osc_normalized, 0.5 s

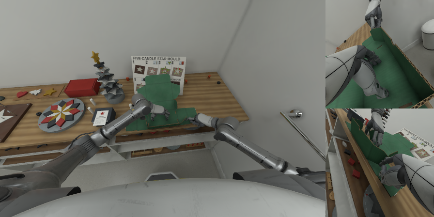R 472 -256 9, 20 20 -96, 67 68 29, 0, tips 27 86 102, 31 118 131, 5 43 70, -10 41 63. L 529 -17 17, 1 -1 -100, -10 99 -1, 83, tips 11 -1 133, 25 -99 136, 6 -101 135, -11 -102 131. Base. Head -4 53. Camera 122 -7 692, 60 -4 -80, -8 -100 0

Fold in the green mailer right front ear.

[0.190, 0.168, 0.054, -0.044, 0.041, 0.299, 1.00, 0.000, 0.000, 0.000, -0.001, 0.010, 0.001, 0.000, 0.000, 0.000, 0.000, 0.000, 0.000, 0.003, 0.000, -0.002, 0.000, 0.000, 0.000, -0.56, 0.000, 0.007, 0.000, 0.000, -0.007, -0.001, 0.000, -0.008, 0.003, 0.000, 0.000, 0.000, 0.000, 0.000, -0.001, 0.000, 0.000]
